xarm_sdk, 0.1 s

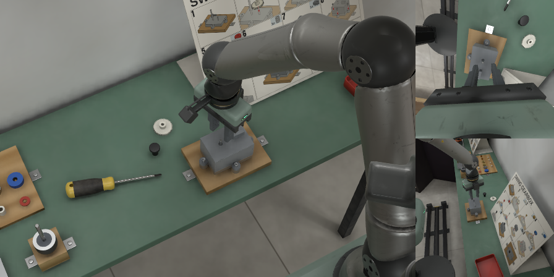R 457 99 119, -2 0 -100, 95 32 -2, 29. Camera -165 480 1331, 44 -25 -86, -47 -88 1
arm.set_servo_cartesian([456.8, 98.9, 118.5, -178.7, -0.4, 108.6])
arm.set_gripper_position(224)

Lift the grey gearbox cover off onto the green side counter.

arm.set_servo_cartesian([450.3, 69.6, 119.5, -179.7, 0.1, 93.6])
